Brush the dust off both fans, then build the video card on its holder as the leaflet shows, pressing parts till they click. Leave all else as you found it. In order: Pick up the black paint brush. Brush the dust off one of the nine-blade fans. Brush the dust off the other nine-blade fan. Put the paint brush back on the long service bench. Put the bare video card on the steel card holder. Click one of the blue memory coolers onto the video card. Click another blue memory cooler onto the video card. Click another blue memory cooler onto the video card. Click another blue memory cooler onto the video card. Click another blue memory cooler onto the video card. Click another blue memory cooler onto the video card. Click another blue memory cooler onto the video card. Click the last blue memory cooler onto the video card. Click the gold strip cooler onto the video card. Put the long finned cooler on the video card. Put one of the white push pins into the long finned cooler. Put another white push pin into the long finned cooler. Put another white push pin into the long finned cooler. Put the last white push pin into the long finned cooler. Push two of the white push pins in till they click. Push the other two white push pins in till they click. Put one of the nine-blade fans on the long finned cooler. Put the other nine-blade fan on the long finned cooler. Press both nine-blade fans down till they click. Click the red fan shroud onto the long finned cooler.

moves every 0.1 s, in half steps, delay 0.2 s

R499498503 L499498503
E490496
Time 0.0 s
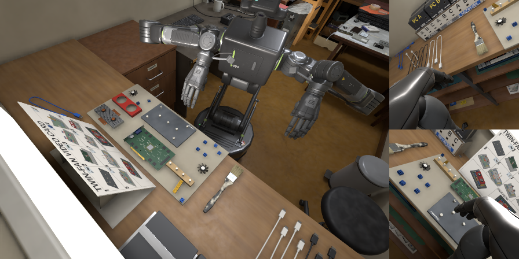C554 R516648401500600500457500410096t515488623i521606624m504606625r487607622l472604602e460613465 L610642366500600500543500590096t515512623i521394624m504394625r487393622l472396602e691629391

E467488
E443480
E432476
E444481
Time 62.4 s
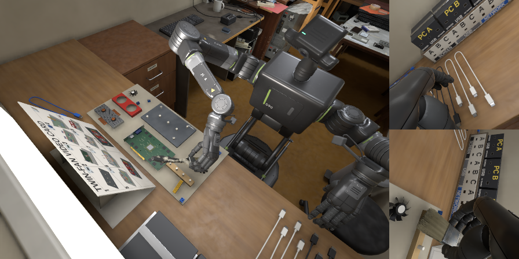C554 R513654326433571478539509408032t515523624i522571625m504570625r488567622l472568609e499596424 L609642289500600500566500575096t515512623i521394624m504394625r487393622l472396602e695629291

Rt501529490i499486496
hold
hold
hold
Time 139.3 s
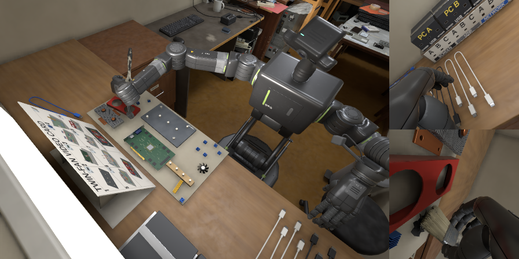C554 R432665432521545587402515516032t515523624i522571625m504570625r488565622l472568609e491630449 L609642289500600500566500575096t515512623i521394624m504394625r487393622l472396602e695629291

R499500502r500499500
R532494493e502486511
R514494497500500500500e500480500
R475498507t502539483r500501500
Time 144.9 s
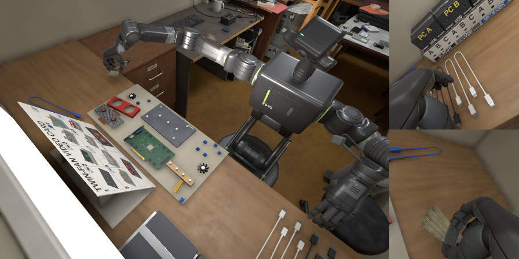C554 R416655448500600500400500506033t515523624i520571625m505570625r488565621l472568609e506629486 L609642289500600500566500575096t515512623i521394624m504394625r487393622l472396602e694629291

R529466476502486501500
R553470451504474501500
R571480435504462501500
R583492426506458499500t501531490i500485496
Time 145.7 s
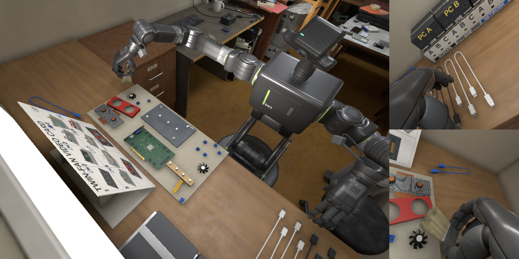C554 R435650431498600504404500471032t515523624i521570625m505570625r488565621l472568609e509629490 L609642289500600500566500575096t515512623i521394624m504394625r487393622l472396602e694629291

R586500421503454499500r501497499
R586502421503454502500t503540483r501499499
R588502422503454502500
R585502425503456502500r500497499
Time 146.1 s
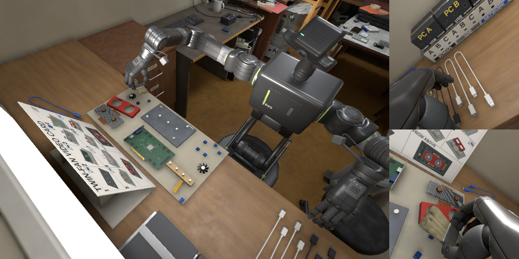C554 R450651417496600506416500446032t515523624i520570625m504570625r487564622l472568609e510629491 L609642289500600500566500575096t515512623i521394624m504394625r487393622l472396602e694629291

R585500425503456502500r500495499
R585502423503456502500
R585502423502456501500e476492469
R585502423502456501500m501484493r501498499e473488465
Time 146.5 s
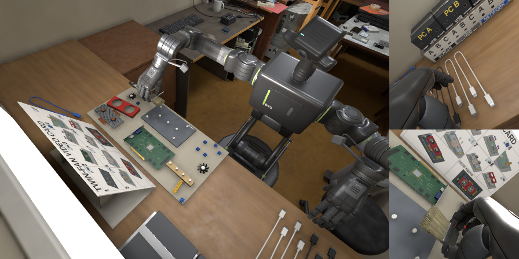C554 R469652400492599507440500420032t515523624i520571625m504570625r487565622l472568609e508629488 L609642289500600500566500575096t515512623i521394624m504394625r487393622l472396602e694629291

R587500424502454504500e474484460 Le504496501
R588502425502454504500
R585500425502456504500r500495499
R585502425501456503500
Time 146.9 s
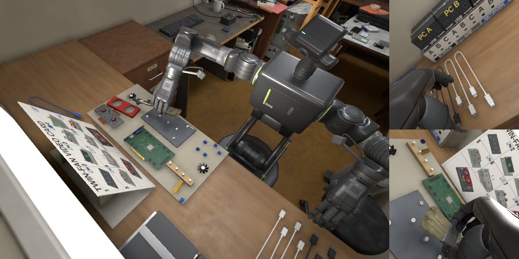C554 R486653384488599505467501406032t515523624i520571625m505570625r488565622l472568609e503627481 L609642289500600500566500575096t515512623i521394624m504394625r487393622l472396602e695629291

R585502425499456504500
R585502425499454504500r501498499e472482427
R585500425499454504500r501500499
R584500427498456503500
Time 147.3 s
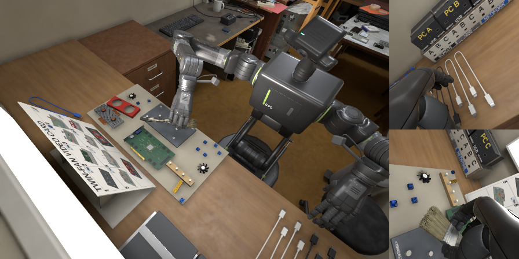C554 R501653370484599502494502400032t515523624i521571625m505570625r487564622l472568609e496624468 L609642289500600500566500575096t515512623i521394624m504394625r487393622l472396602e695629291

R584502427498456503500t502539484r500496499
R584502427498456503500
R585502425499454504500e490488401
R584502427498456503500
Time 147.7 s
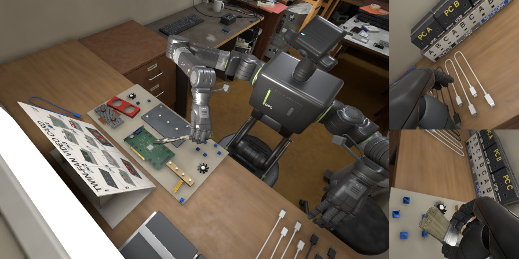C554 R520654353481598496529502404032t515523624i521571625m505570625r487565622l472568609e492621451 L609642289500600500566500575096t515512623i521394624m504394625r487393622l472396602e695629291

R582502427498456503500
R584502427498456503500
R580510429498456503500m500484494r501498499
R578524432496458502500e521514403
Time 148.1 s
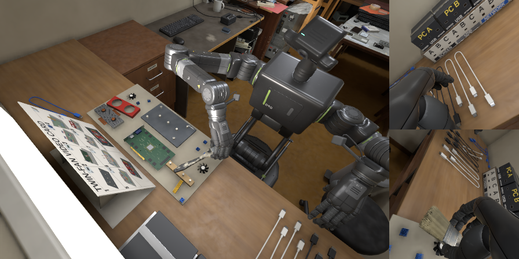C554 R536655338481598490557502418032t515523624i521571625m505570625r487565622l472568609e491620430 L609642289500600500566500575096t515512623i521394624m504394625r487393622l472396602e695629291

R566548443496464502500e520524422
R548574458496474502500t503539484r501495499e516538445
R526582477497484501500e508544471
R512572494
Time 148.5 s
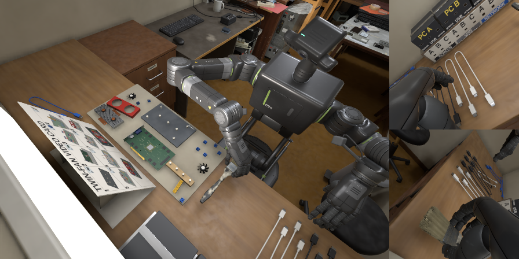C554 R550660325483597484576503435032t515523624i521571625m505570625r488565622l472568609e495622410 L610642289500600500566500575096t515512623i521394624m504394625r487393622l472396602e695629291

R502548501r500498499
R501528503t502533488i500483495m500486495r500499499
R499516502t501528491i500485496m500487495
R501512503r500497499
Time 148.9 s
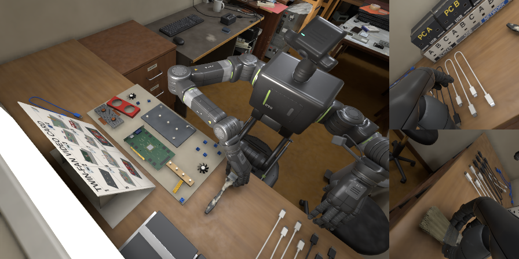C554 R554675322484597482580502440032t515523624i521571625m505570625r488565622l472568609e496630406 L609642289500600500566500575096t515512623i521394624m504394625r487393622l472396602e695629291

R499508502r500496499
R499506502
Rt502531490i499484496r501497499
Rt503535487i499482495m500486495r501498499
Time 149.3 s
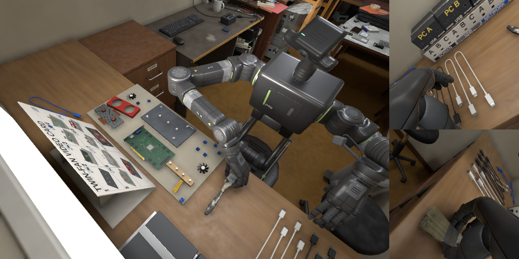C554 R554678322484597482580502440033t515523624i521570625m505570625r487565622l472568609e496632406 L610642289500600500566500575096t515512623i521394624m504394625r487393622l472396602e695629291

R498502503499500502500t503539484i499481494m500485494
Rt504541483i499480493r500496499
R499502502
R499502502t502531490i500484496m500488496r500496499
Rt500511498i501494499m500496499r501499500
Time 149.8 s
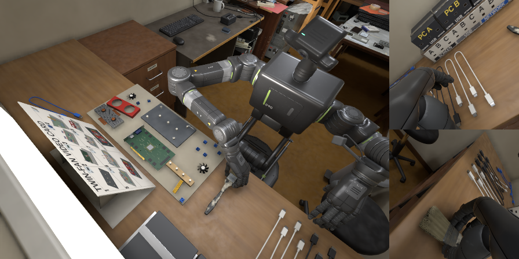C554 R554678322484597481580502440032t515523624i521570625m504570625r488565621l472568609e496632407 L610642289500600500566500575096t515512623i521394624m504394625r487393622l472396602e695629291

Rt500499500i501500500m500501500r501501500l500501500
Rt500499500i500501500m500502500r500502500l500502500
Rt500499500i500503501m500502500r500503500l500503500
Rt500499500i500504501m500503500r500504500l500503500
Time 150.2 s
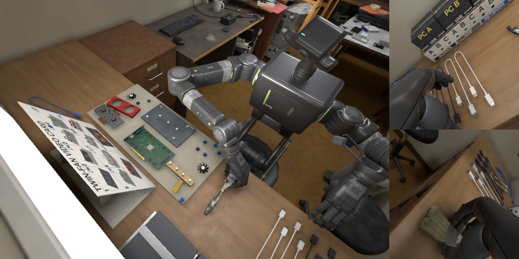C554 R554678322484597481580502440034t515521625i521571625m504570625r488565622l472568609e496632407 L610642289500600500566500575096t515512623i521394624m504394625r487393622l472396602e695629291

Rt500495499i500508501m500506500r500508500l500507500
Rt500491499i500514500m500508500r500512500l500513500
Rt500493499i501517500r500511500
Rt500497500i501516500
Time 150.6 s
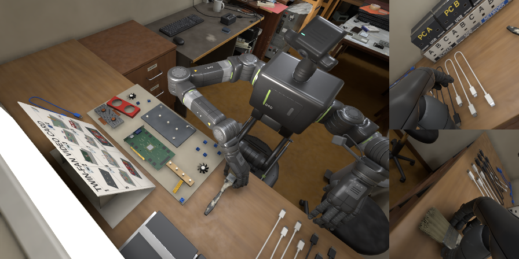C554 R553678322484597481580502440040t515518625i520571625m504574625r488569622l472572609e496632407 L610642289500600500566500575096t515512623i521394624m504394625r487393622l472396602e695629291

Rt500501500i501512500r500503500
hold
R501500503
R501498503i501502500
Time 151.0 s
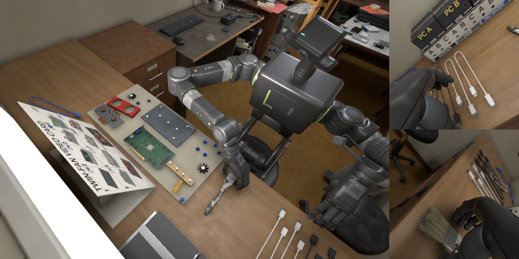C554 R553678322484597481580502440056t515512624i521585625m504580625r488580622l472583609e496632407 L610642289500600500566500575096t515512623i521394624m504394625r487393622l472396602e695629291

R501496503i501500501
R501494503i501498501
R501492503i501497501
R501486503i500495500
R501480503i499494500
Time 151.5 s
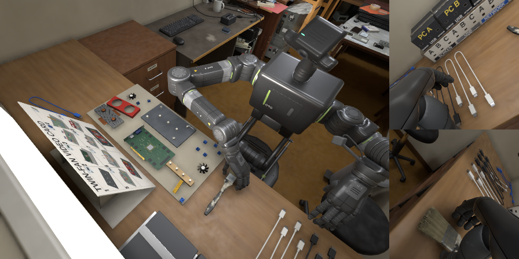C554 R553678322483597481580502440057t515513624i521590625m504580625r488580622l472583609e496632407 L610642289500600500566500575096t515512623i521394624m504394625r487393622l472396602e695629291

R501472503i499494499
R501468503i500496500
R501456503
R501448503i500499500
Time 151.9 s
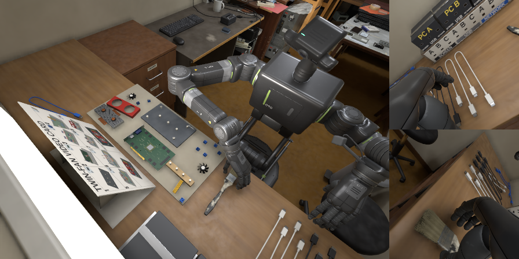C554 R554674322483597481580502440053t515513624i521583625m504580625r488580622l472583609e496630407 L610642289500600500566500575096t515512623i521394624m504394625r487393622l472396602e695629291

R501448503
R499456502e501476498
R499474502e501482498
R499488502
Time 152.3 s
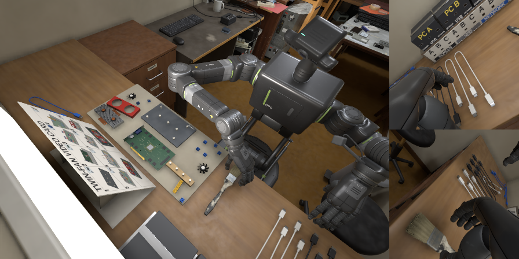C554 R554665322483597481580502440052t515513624i521580625m504580625r488580622l472583609e496626406 L610642289500600500566500575096t515512623i521394624m504394625r487393622l472396602e695629291

hold
hold
hold
hold
R499500504
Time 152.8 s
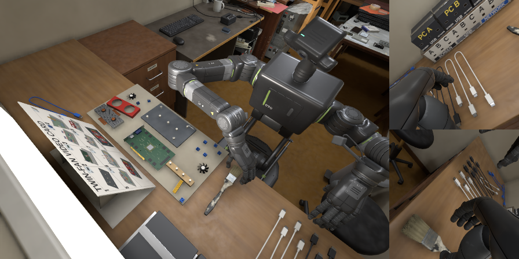C554 R554662322483597481580502440052t515513624i521580625m504580625r488580622l472583609e496623406 L610642289500600500566500575096t515512623i521394624m504394625r487393622l472396602e695629291

hold
hold
R498498503
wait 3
B501495500
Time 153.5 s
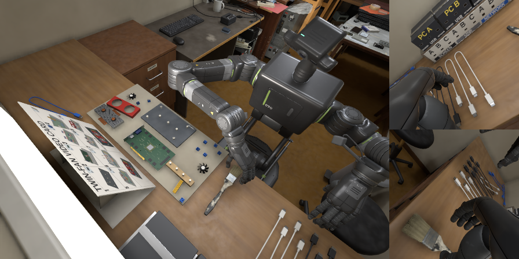C554 R553662322483597481580502440052t515513624i521580625m504580625r488580622l472583609e496624406 L610642289500600500566500575096t515512623i521394624m504394625r487393622l472396602e695629291

B502485500
R497498505 B503474500
B504465500
B505456500
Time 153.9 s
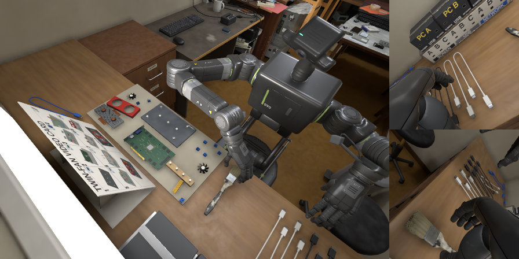C554 R552662323483597481580503440052t515513624i521580625m504580625r488580622l472583609e494624408 L608643290499600501566500575096t515512623i521394624m504394625r487393622l472396602e692629292

B506449500
B507443501
B508438501
B508435500
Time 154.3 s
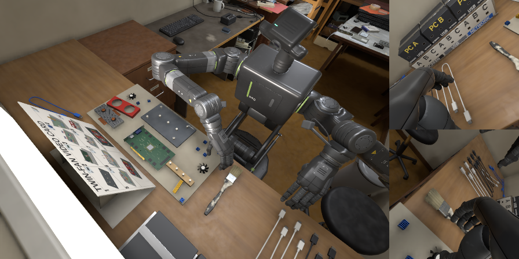C554 R533662336483597481580502440052t515513624i521580625m504580625r488580622l472583609e478624419 L589642303500600500566500575096t515512623i521394624m504394625r487393622l472396602e677629303

B508434500
B508434500
B508437500
B507442500
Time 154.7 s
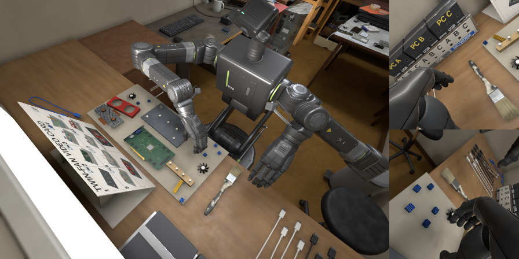C554 R509662352483597481580502440052t515513624i521580625m504580625r488580622l472583609e455624435 L566642319500600500566500575096t515512623i521394624m504394625r487393622l472396602e654629319

B507447500
B506453500
B505462500
B503471501
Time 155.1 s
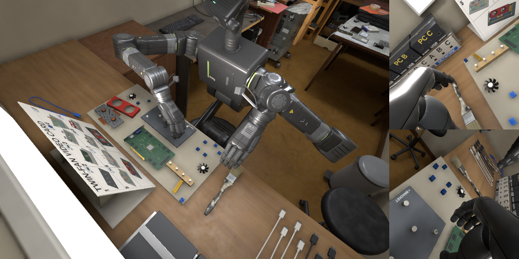C554 R488662367483597481580502440052t515513624i521580625m504580625r488580622l472583609e433624449 L544642334500600500566500575096t515512623i521394624m504394625r487393622l472396602e632629334

B502481501
B501491500
hold
hold
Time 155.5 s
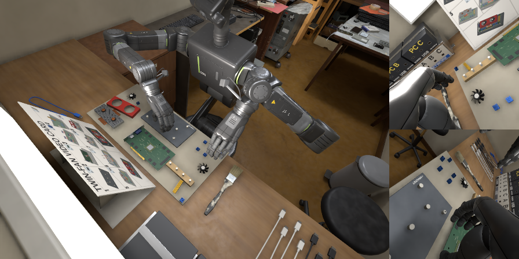C554 R479662373484597481580502440052t515513624i521580625m504580625r488580622l472583609e422624457 L535642340500600500566500575096t515512623i521394624m504394625r487393622l472396602e621629342

hold
hold
hold
E505500
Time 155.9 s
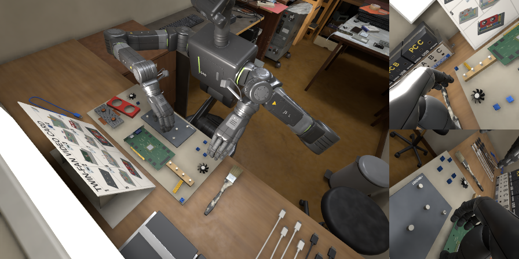C554 R479662373483597481580502440052t515513624i521580625m504580625r488580622l472583609e422624457 L536642340500600500566500575096t515512623i521394624m504394625r487393622l472396602e621629342

E522499
E542499
E550499
E538500
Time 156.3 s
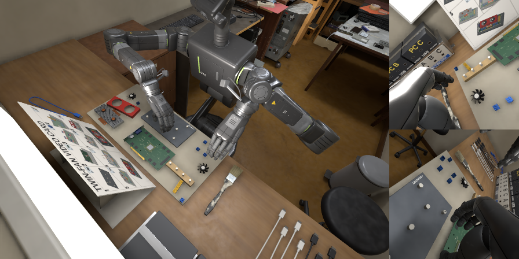C554 R479662373483597481580502440052t515513624i521580625m504580625r488580622l472583609e422624457 L535642340500600500566500575096t515512623i521394624m504394625r487393622l472396602e621629342

hold
hold
hold
hold
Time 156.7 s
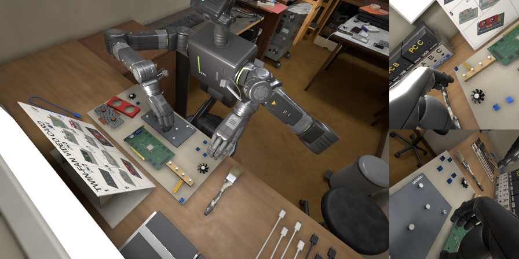C554 R479662373483597481580502440052t515513624i521580625m504580625r488580622l472583609e422624457 L535642340500600500566500575096t515512623i521394624m504394625r487393622l472396602e621629342

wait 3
Li499500500m500505500r500501500
Li497500500m500529496r500518501l500505503
Li496500500m501554477r500547490l503533506
Li495500500m502554460r502563461l507560489
Lm502533455r502546449l507559460
